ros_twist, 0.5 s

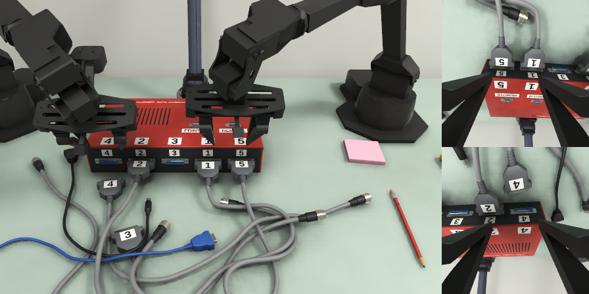R 317 -146 111, -49 0 -87, 1 -100 -1, 56. L 320 77 124, -35 -3 -94, 3 -100 2, 56. Camera 833 50 480, -81 2 -59, 1 100 1

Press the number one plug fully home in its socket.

right_twist: {linear: {x: 0.004, y: -0.096, z: 0.022}, angular: {x: -0.01, y: -0.01, z: -0.02}}
right_gripper: {position: 0.056}
left_twist: {linear: {x: -0.025, y: -0.083, z: -0.065}, angular: {x: 0.03, y: 0.49, z: 0.00}}
left_gripper: {position: 0.056}
